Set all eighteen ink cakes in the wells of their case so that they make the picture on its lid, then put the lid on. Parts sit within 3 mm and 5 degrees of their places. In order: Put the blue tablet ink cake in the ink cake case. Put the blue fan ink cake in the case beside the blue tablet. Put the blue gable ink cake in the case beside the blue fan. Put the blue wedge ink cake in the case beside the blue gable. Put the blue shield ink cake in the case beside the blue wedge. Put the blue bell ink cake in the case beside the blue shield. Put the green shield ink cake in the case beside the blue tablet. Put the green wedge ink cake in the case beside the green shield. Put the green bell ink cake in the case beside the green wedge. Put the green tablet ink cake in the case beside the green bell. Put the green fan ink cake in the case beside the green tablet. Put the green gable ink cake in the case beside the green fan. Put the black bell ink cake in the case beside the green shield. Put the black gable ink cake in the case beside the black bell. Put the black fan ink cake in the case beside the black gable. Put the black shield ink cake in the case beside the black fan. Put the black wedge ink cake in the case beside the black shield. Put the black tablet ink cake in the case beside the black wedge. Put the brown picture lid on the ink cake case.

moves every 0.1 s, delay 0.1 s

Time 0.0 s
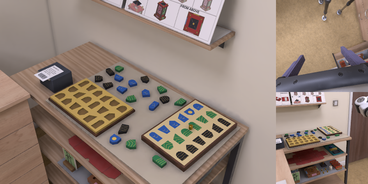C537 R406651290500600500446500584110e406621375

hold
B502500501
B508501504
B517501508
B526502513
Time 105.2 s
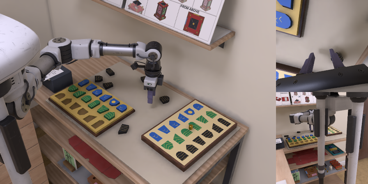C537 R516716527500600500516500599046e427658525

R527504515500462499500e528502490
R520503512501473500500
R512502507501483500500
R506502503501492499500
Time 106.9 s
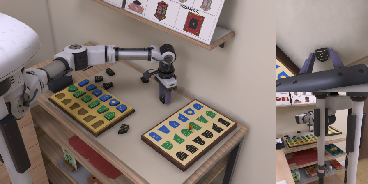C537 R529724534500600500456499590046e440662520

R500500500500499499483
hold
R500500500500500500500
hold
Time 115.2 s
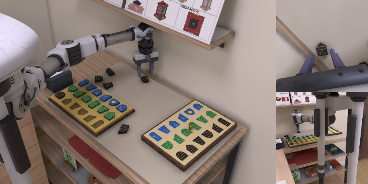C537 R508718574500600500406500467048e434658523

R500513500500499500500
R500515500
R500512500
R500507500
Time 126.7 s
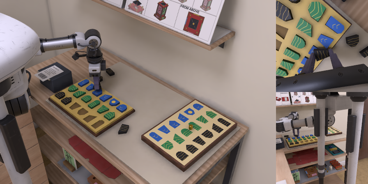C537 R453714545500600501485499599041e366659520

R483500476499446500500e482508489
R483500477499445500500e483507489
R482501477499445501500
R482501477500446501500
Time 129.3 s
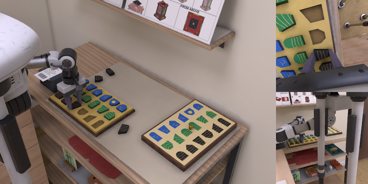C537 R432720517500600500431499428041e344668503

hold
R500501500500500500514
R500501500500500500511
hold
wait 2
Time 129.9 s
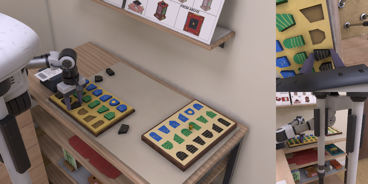C537 R432720517499600500431499428052e344668503

hold
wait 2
R500493500
R500487501500501500500
R501488504500505500500
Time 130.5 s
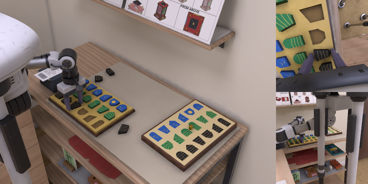C537 R432719517500600500431499428052e344668503

R503493510500512500500
R507497520500523500500
R511499530500534500500e513488514
R513499539500544500500e518486517
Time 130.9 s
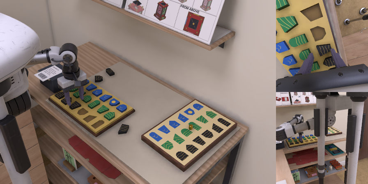C537 R433716522500600500419500441052e345666505

R515499543500550500500e520486518
R516499545501552500500e521489517
R516500546501553499500e522491516
R515500546501553499500e525491516
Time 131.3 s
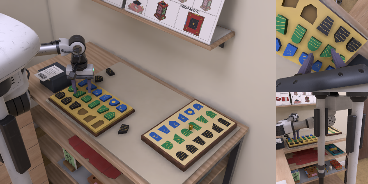C537 R439715539499600500400499504052e353660513

R515501546501553500500e527493516
R516501546501553500500e527492515
R516501545501553500500e528493514
R514503541501548500500e527496512
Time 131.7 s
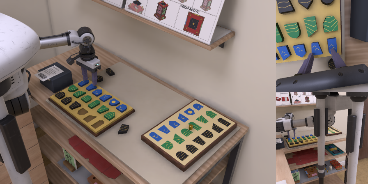C537 R445715557500600500430500571052e364657519

R512506535501542500500e525499510
R508507526501530500500
R505506516501519500500
R502503507500509500500
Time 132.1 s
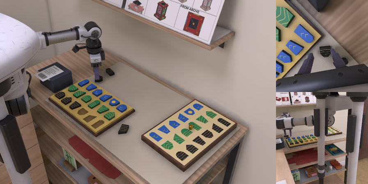C537 R450717572500600500482500598052e374656524

R501501502
hold
hold
R500508501501499499500
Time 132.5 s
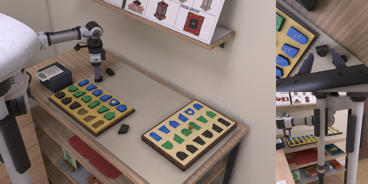C537 R451718574500600500490500599052e376656524

R500514501501498499500
R499516500
R500512500
R500507500
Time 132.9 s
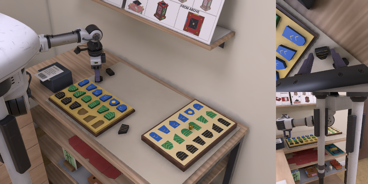C537 R451722574501600501488499599052e376659524

hold
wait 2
R500500500500500500479
hold
hold
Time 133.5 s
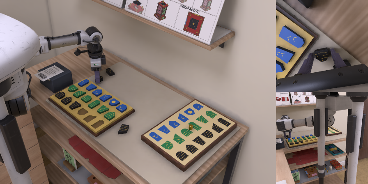C537 R451724574501600501488499599052e376660524

hold
hold
hold
R500493500
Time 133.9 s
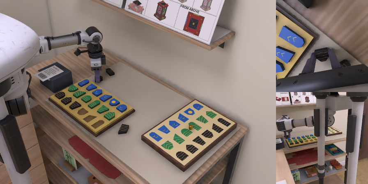C537 R451724574501600501488499599037e376660524

R500479500500500500493e499488501
R499472498500503500504e499483502
R499477493500507500500
R498488485500516500500
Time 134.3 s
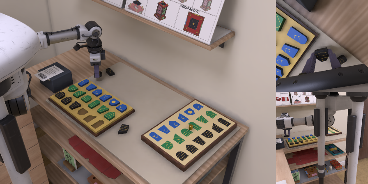C537 R450716574500600501491499600037e375656524

R497494475500527500500
R495497466500537501500e481496493
R494499459500544501500e480496492
R493499456499547501500e479496491
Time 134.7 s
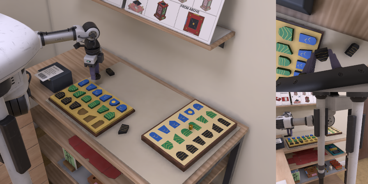C537 R449714562500600502532498595037e370654522

R493499455499549500500e481498491
R494500455499549500500e482499491
R494500455500549500500e483499491
R494500455500549500500e486497492
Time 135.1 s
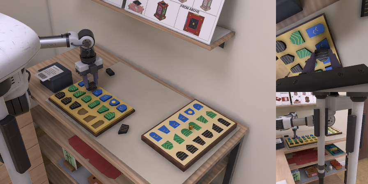C537 R447714544500600501585499552037e361653518

R493500456499549500500
R493500456499549501500
R494501455500549500500e489498493
R494502457500546500500e491496494
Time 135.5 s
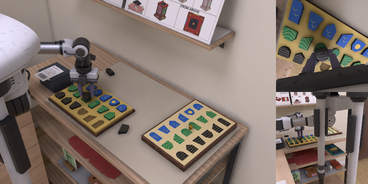C537 R444714525500600501599500485037e355653515

R495501462499542500500
R496503470499533501500
R497505480500522500500
R498505489500512500500
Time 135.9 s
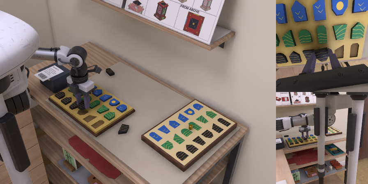C537 R442715511500600500577500436037e353651513

R499502495499505500500
hold
hold
hold
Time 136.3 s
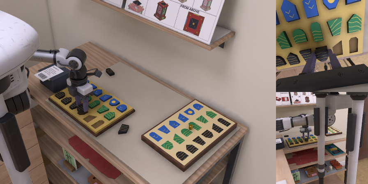C537 R442716509500600500572500430037e352652513

R500501500
R500504501
R500505501
R500505501
R500505500
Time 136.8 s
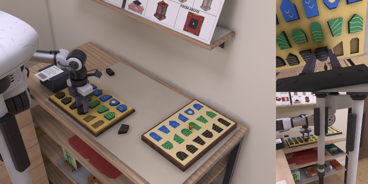C537 R442717509500600499572500431037e352653513

R500506500
R500506500
R500506500
R501504500
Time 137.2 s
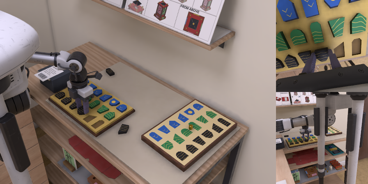C537 R442719509500600499572500431037e352654512

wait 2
R500500500
hold
R500500500501500500514
R500500500500500500507
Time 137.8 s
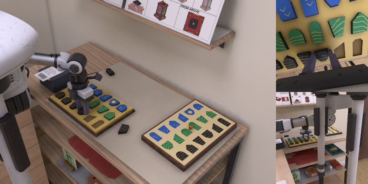C537 R442720509500600500572500431037e352655512

R500500500500500500500
hold
hold
hold
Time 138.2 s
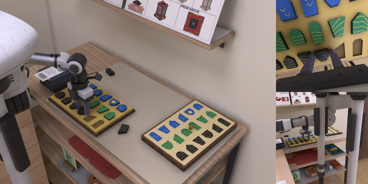C537 R442720509500600500572500431044e352654512

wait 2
R500493500
R501487500
R505488498500498500500
R512493494500496500500
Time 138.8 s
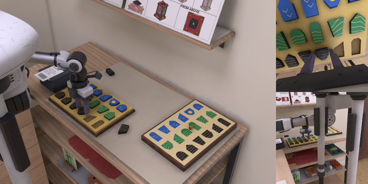C537 R442718509500600500572500431044e352653513

R524497488500493500500
R534498482500489500500
R544499476500486500500
R550499473500484500500e562506524
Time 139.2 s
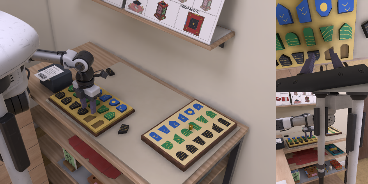C537 R451716505500600500579500438044e362654518

R553500472500484500500e566504521
R552501473500484500500e566505515
R547501475500485499500e561507508
R541502478500487499500e551506504
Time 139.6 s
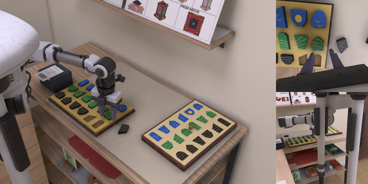C537 R472716494500600500590500457044e389656527

R529505484500490499500
R518508490500494500500
R508507496
hold
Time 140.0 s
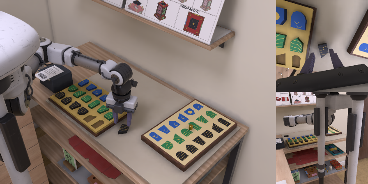C537 R485717487500600500596500471044e405659528

R500500500500500499500
hold
R500501500
R500507500
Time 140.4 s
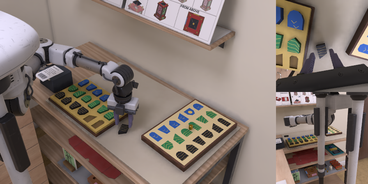C537 R486718487500600500596500472044e406659528

R500513500
R500514500
R499511500
R499506500
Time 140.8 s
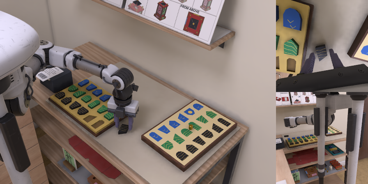C537 R486722487501600500596500471044e406662527

R500503500
hold
R500500500
hold
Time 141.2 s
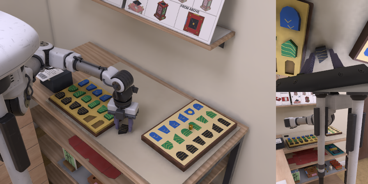C537 R486724487501600500596500471044e405663527

hold
R500500500500500500479
hold
hold
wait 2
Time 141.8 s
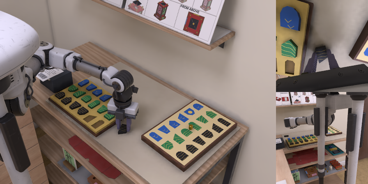C537 R486724487501600500596500471029e405663527

hold
R500496500500500500493
R500488500500500500504
R499482501500497500500
R496481502500492500500
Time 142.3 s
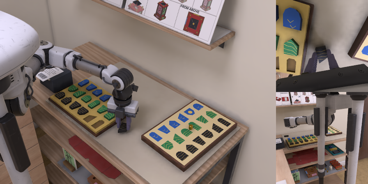C537 R486721487501600500596499472029e405662527

R492485503500482500500
R486489505500471500500e485497500
R481493506500460500500e480499499
R478494508500453500500e475502498
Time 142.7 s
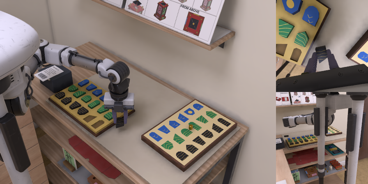C537 R482715488501600501600499503029e402660528

R476495508499449500500e473506496
R475497508499447501500e471506496
R475499508500446501500
R475500508500447501500
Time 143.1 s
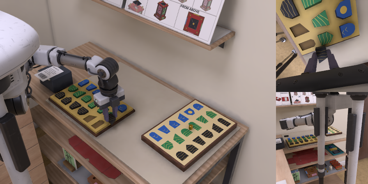C537 R472714491500600500573499569029e390661527

R476500509500447500500
R476500509500447500500
R475501509500446500500e470507489
R475502508500446500500e469490491
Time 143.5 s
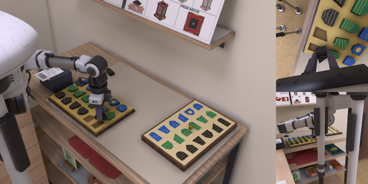C537 R461714495500600501506499600029e378666523

R476503507500450500500e471488491
R479503507500455500500e475496490
R484503506499464500500e481505490
R489503504499476501500
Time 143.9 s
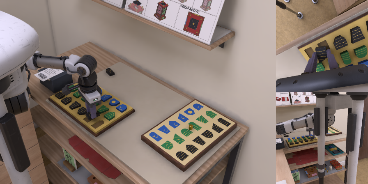C537 R452715498500600501441499581029e366664519

R494503502500487501500
hold
R500500500500499500500
hold
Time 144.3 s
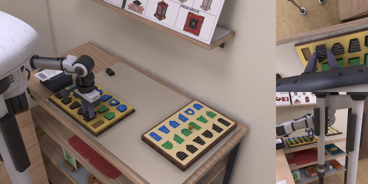C537 R450716499499600501428499569029e363665517

R500500500
R500501500
R500503500
R500505500500499500500
R500506500
R500506500
